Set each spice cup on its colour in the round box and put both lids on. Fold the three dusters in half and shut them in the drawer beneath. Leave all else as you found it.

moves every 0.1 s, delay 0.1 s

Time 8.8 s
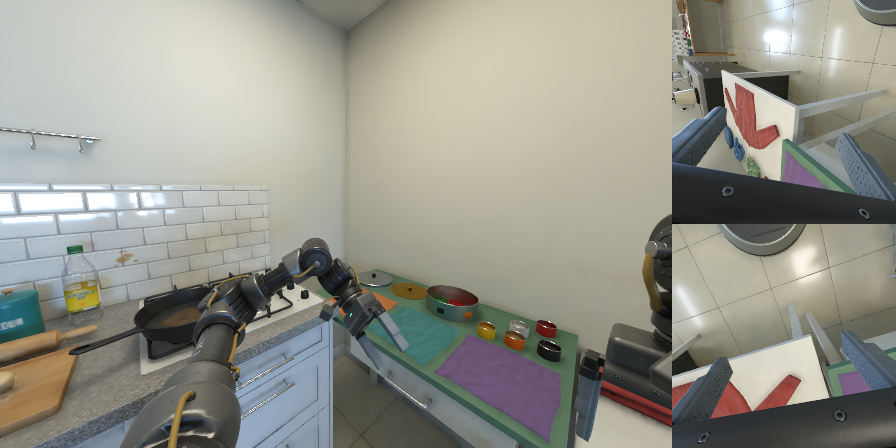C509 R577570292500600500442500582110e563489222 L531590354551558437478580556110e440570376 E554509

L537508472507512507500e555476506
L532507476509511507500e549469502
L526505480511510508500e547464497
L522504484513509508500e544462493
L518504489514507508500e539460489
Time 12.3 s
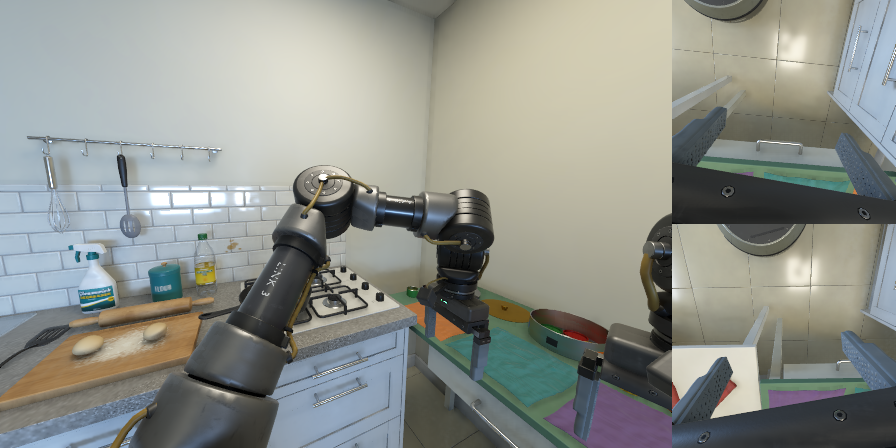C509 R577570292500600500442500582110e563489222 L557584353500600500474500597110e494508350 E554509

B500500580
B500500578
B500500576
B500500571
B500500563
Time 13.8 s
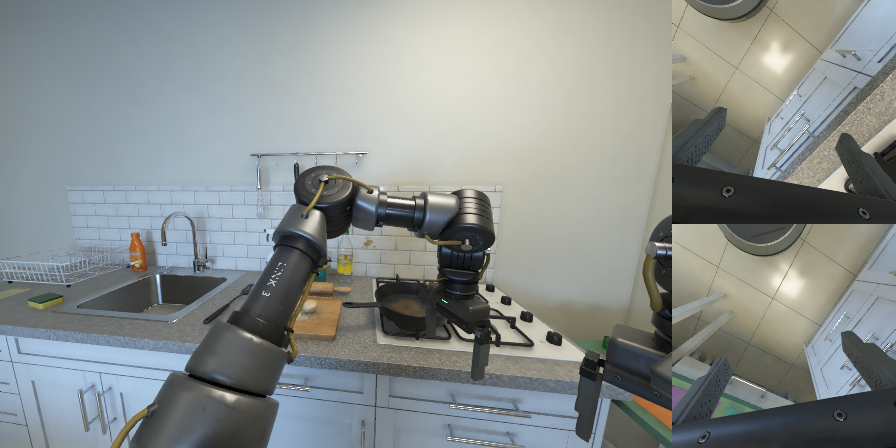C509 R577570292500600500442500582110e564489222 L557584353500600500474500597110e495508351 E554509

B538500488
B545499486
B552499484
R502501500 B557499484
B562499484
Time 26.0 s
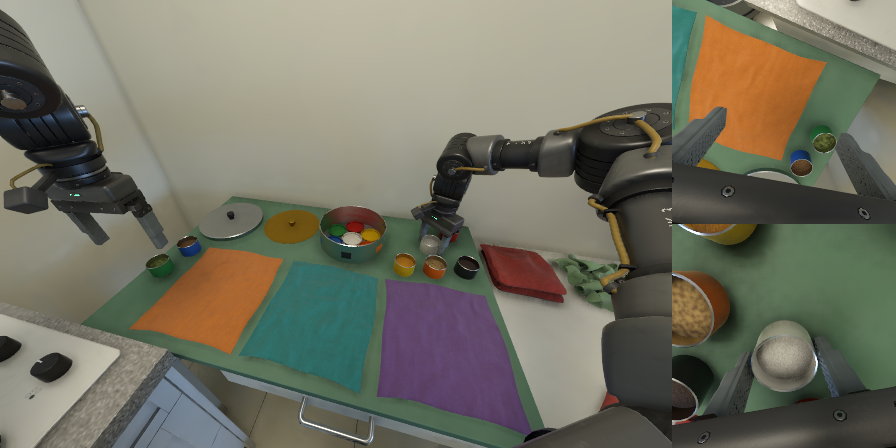C538 R572622378500600500448500586060e603531329 L404573329500600500401500511110e384497269 E486537

R500500500500500500497
hold
R500500500500500500497
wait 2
R500495500
R500489500
R500482500
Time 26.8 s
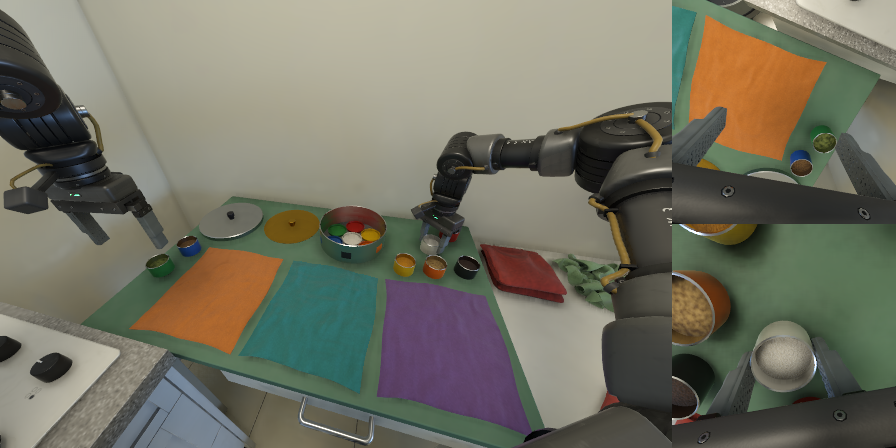C538 R572621378500600500449500586056e603531329 L404573329500600500401500511110e384497269 E486537

R500476499
R500471499
R499468500501499500500
R496467500
R491469501500500500500
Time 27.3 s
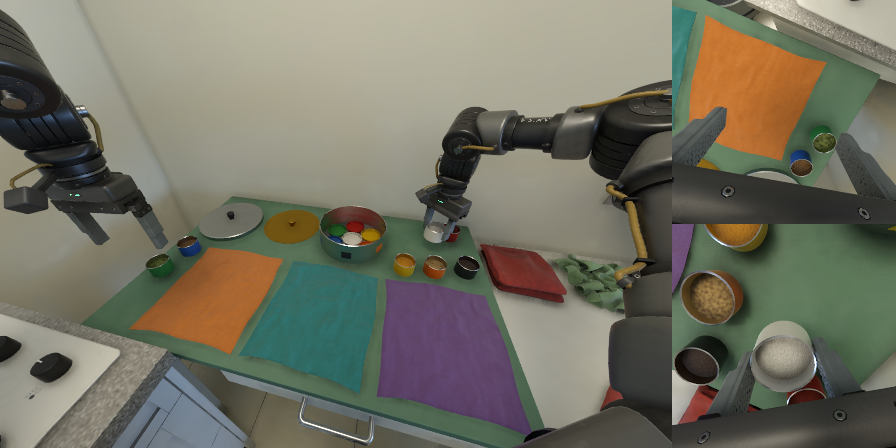C538 R572607378500600501448499585056e603524326 L404573329500600500401500511110e384497269 E486537

R483474503
R475481505
R470490506e475490506
R468496506e472490506
R467498506e472493507
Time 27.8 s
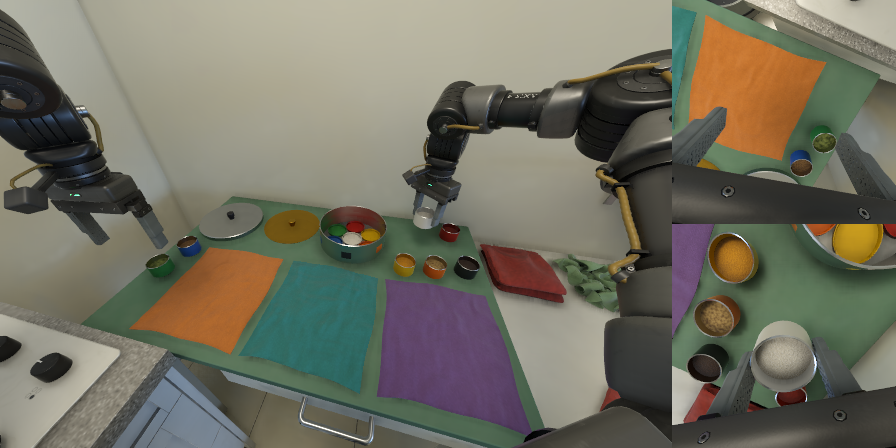C538 R559597380500600500448500585056e591516328 L404574329500600500401500511110e384497269 E486537

R467499505e473498508
R467500506e473500508
R468500506
R467500506
R467500506
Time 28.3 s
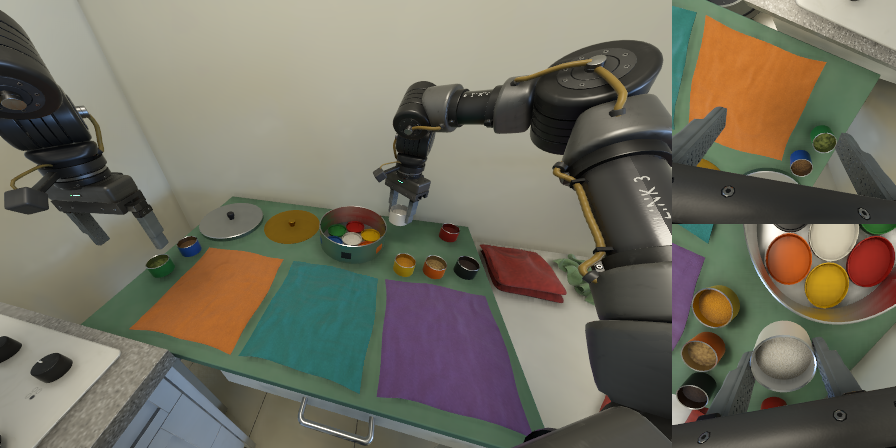C538 R544597383500600500448500585056e579516331 L404574329500600500401500511110e384497269 E486537

R467500506
R467499506
R467499506
R467500506
R468500506
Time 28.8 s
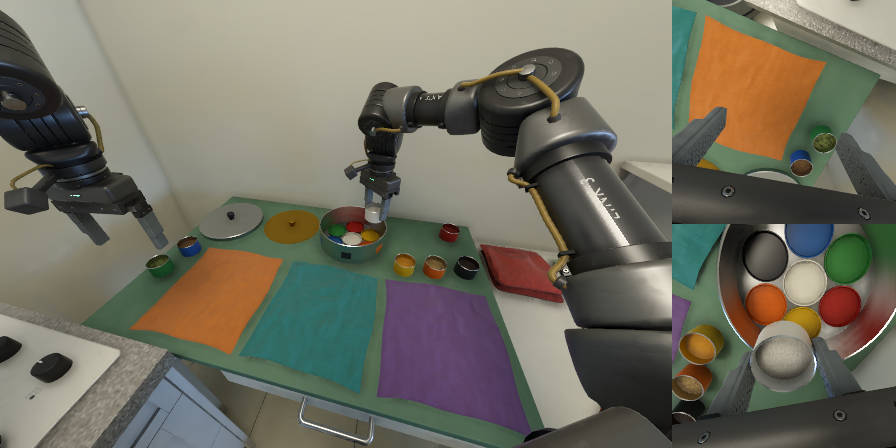C538 R525597387500600500448500585056e559518334 L404574329500600500401500511110e384497269 E486537

R468500505
R473504504
R481509504
R491512502
R497511501
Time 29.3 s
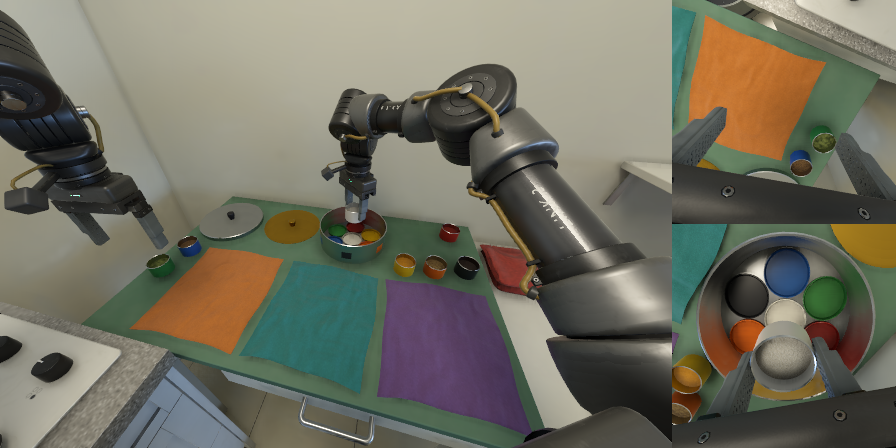C538 R513600389500600500448500585056e547521335 L404574329500600500401500511110e384497269 E486537

R500506500
hold
hold
R500504500
R501510500
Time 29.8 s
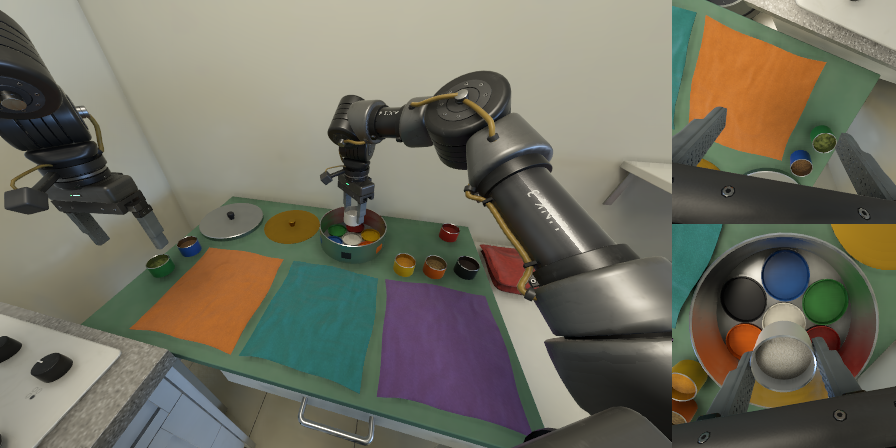C538 R512602389500600500448500585056e546523336 L404574329500600500401500511110e384497269 E486537

R501518500
R500523500
R500526500
R500525500
R500520500
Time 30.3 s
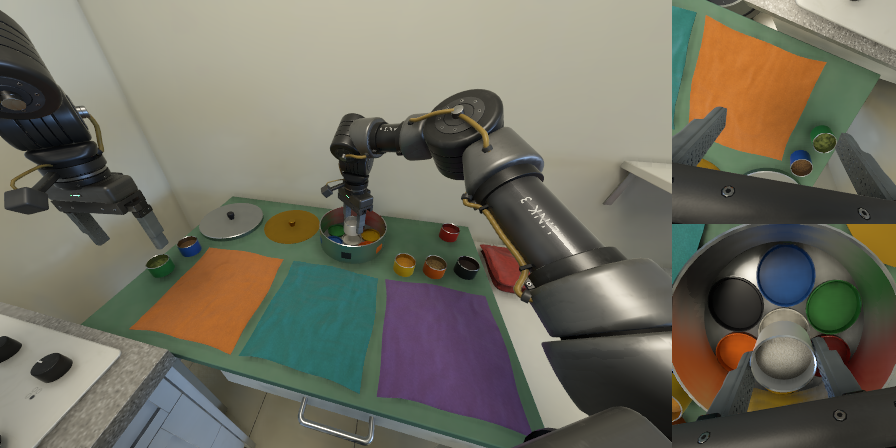C538 R513613389500600500448500585056e548528338 L404574329500600500401500511110e384497269 E486537

R500513500
R501506500
hold
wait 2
R500500500
R500502500
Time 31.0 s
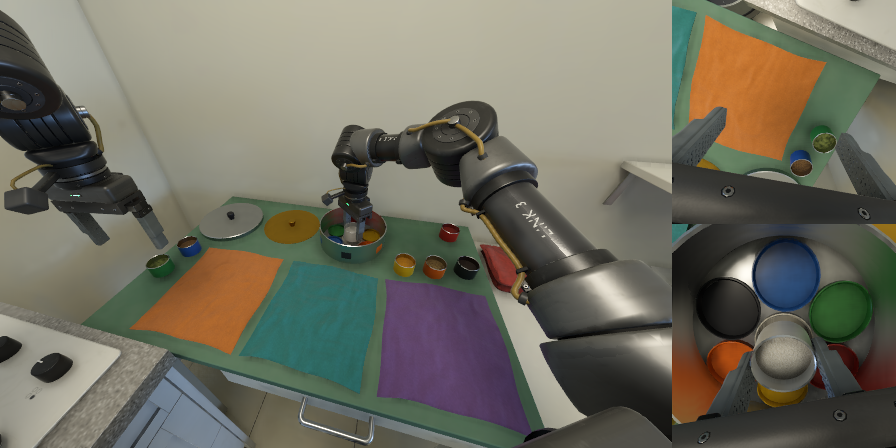C538 R513618389500600500448500585056e548532339 L404574329500600500401500511110e384497269 E486537

R500503499
R500503499
R500503500
R500503500
R500503500
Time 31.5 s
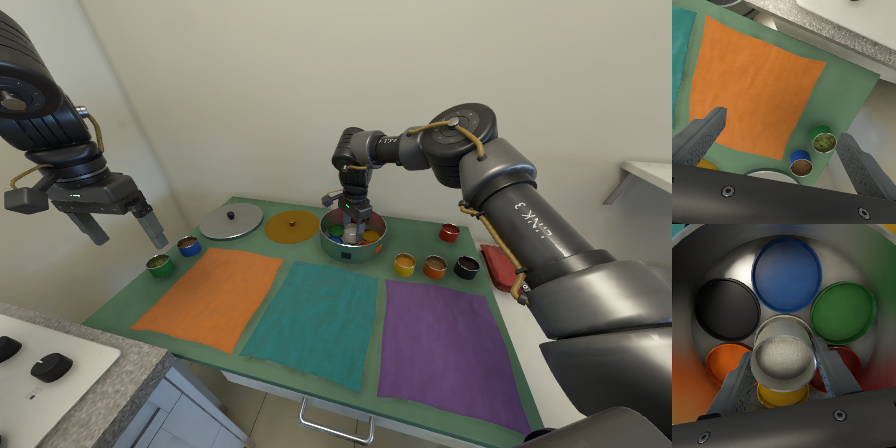C538 R513620389500600500448500585056e549533340 L404574329500600500401500511110e384497269 E486537

R500503500
R500503500
R500503499
R500503499
R500503500
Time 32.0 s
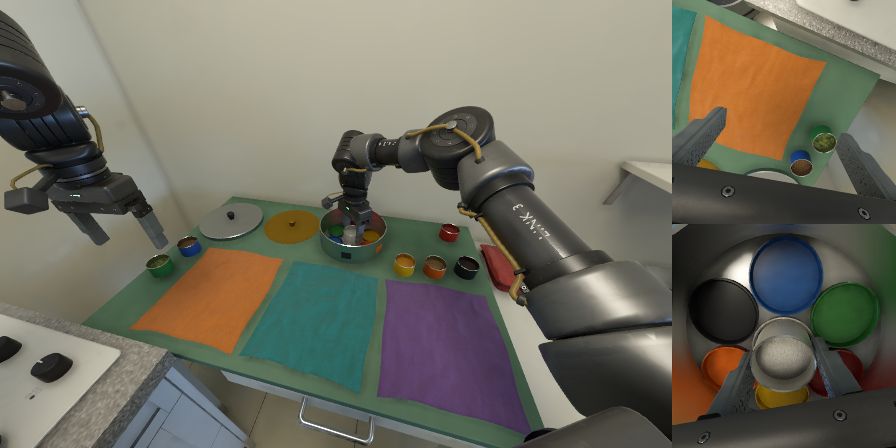C538 R513621389500600500448500585056e549534340 L404574329500600500401500511110e384497269 E486537

R500504500
R500500500
hold
hold
hold
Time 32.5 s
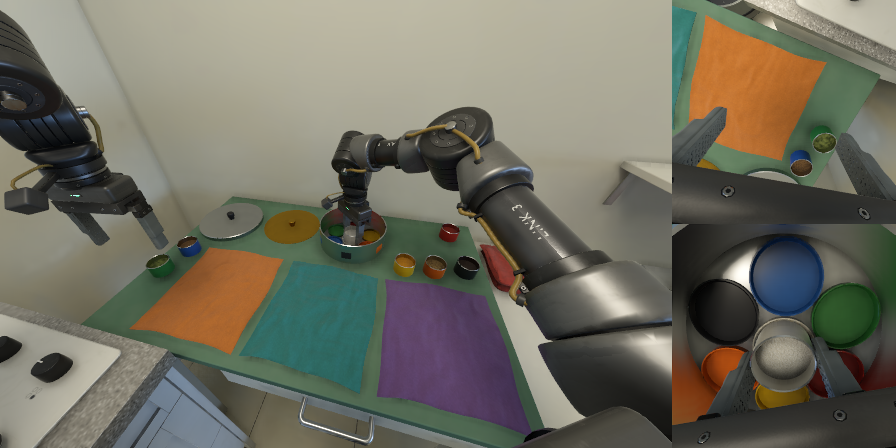C538 R513621389500600500448500585056e548534340 L404574329500600500401500511110e384497269 E486537

hold
hold
R500500500500500501515
hold
hold
